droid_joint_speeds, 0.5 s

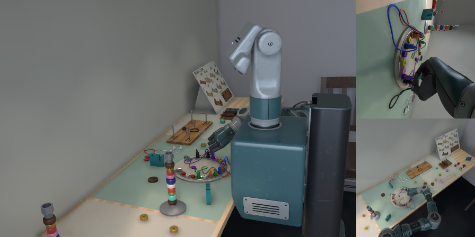R joints 115 114 -124 80 142 -66 -152, 359 -569 47, 75 -8 -66, 10 99 -1, 0, tips 17 40 106, 20 49 107, 7 45 63, -10 43 56, -22 42 51. Torso joints 624. Base. Camera -61 842 699, 35 -88 -32, -93 -35 -6

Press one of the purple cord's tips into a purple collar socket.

[0.14, 0.02, -0.12, -0.05, -0.05, -0.02, -0.03, 1.00, 0.000, 0.000, 0.000, 0.000, 0.000, 0.000, 0.000, 0.000, 0.000, 0.000, 0.000, 0.000, 0.000, 0.000, 0.000, 0.002, 0.000, 0.000, 0.000]
